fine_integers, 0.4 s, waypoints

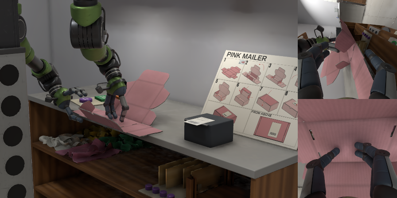R 354 -20 19, 0 -3 -100, 2 100 -3, 36, tips 0 -28 145, 12 25 145, -12 26 145. L 296 138 38, 10 -98 -18, -1 17 -98, 91, tips 0 55 146, 12 -54 147, -12 -53 147. Base. Camera -735 -1424 476, 65 73 -21, 75 -67 0
35369,-2015,1851,-308,-31394,396,3619,0,-2775,14511,1151,2541,14496,-1151,2568,14490,29575,13800,3810,-1202,23518,-19700,9109,0,5487,14627,1151,-5352,14738,-1152,-5313,14729,0,0,0

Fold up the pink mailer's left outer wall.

35337,-2219,939,-309,-31391,506,3840,0,-2824,14562,1152,2710,14624,-1151,2744,14622,32169,12980,8127,-1220,23479,-19733,10567,0,6156,14584,1151,-6043,14684,-1152,-6051,14626,2,-1,2
